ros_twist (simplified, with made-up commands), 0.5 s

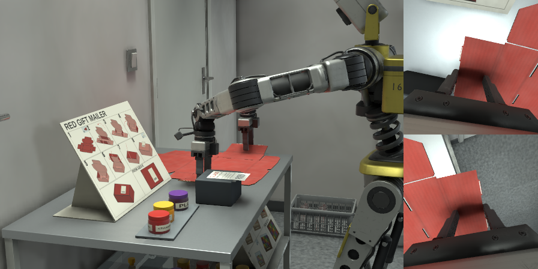R 563 -224 850, 2 -10 -99, 14 -98 10, 56. L 492 270 850, -2 10 -99, 15 -98 -11, 56. Base. Camera -384 1809 1355, 49 -85 -20, -87 -49 -2

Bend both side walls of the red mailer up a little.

right_twist: {linear: {x: -0.121, y: 0.001, z: 0.029}, angular: {x: -0.52, y: -0.05, z: -0.15}}
right_gripper: {position: 0.055}
left_twist: {linear: {x: -0.043, y: -0.044, z: 0.028}, angular: {x: 0.53, y: 0.05, z: -0.16}}
left_gripper: {position: 0.055}
cmd_vel: {linear: {x: 0.000, y: 0.000}, angular: {z: 0.000}}
